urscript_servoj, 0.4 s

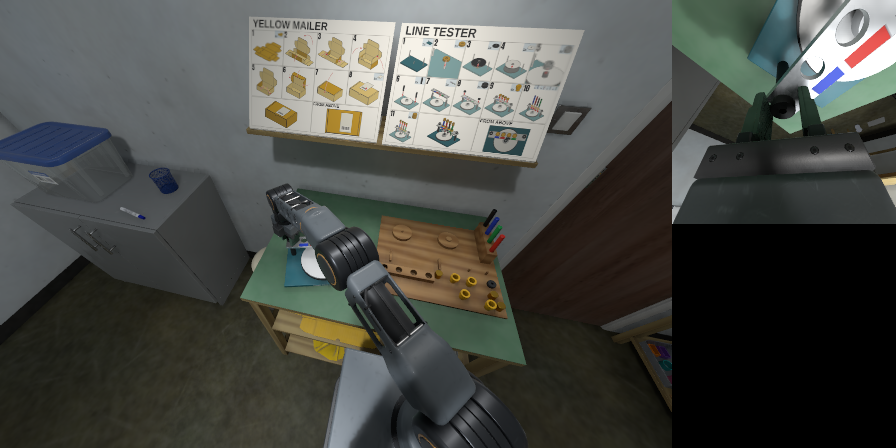R joints -47 69 43 0 69 73, 491 458 115, -1 0 -100, -44 -90 0, 34. Torso joints 548. Base. Camera 17 184 774, 65 15 -74, 22 -98 0
servoj([-0.8137, 1.1966, 0.7493, 0.0069, 1.2016, 1.2675])
rq_move(163)
set_torso([0.548])
set_base([0.000, 0.000, 0.0000])

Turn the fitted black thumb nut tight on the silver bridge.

servoj([-0.8142, 1.1988, 0.7432, 0.0047, 1.2071, 0.3416])
set_base([0.000, 0.000, -0.0001])
